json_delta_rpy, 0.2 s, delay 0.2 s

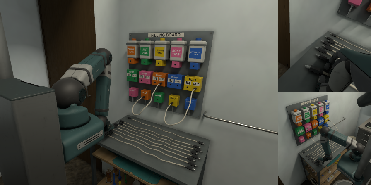R 423 186 -2, 2 35 -93, 100 -4 1, 11, tips 18 28 107, 18 66 108, 6 43 74. Base. Camera -251 -489 591, 82 50 -28, 53 -85 3

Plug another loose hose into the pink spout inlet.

{"arm": {"grip": 0.04, "index": {"index_x": 0.0, "index_y": -1.0, "index_z": 0.1}}}
